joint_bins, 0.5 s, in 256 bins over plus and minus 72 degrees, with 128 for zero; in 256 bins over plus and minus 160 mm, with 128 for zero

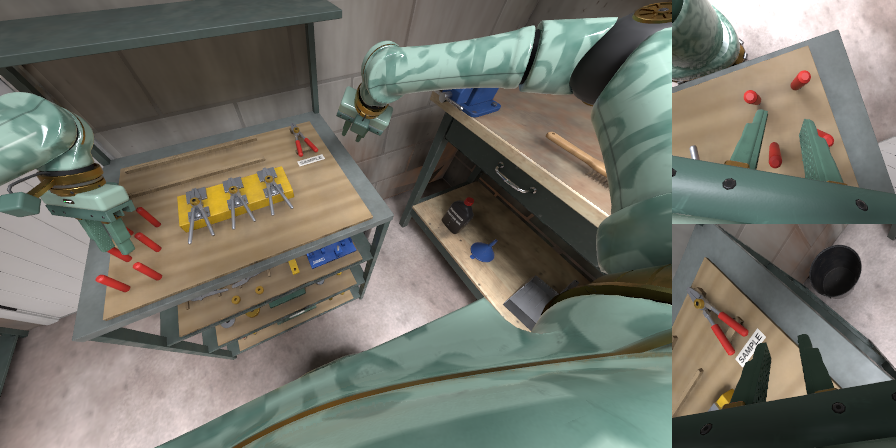R joints 111 46 -111 96 89 -66 113, 630 -254 126, 50 3 -87, -52 -79 -33, 29. L joints 94 40 -89 81 147 -141 -113, 498 295 102, -36 19 -91, 49 87 -1, 34. Torso joints 280. Base. Camera 156 -25 483, 52 -20 -83, -36 -93 0

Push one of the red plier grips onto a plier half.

128 128 128 128 128 128 128 67 136 132 113 131 135 131 127 79 127 128 128 128
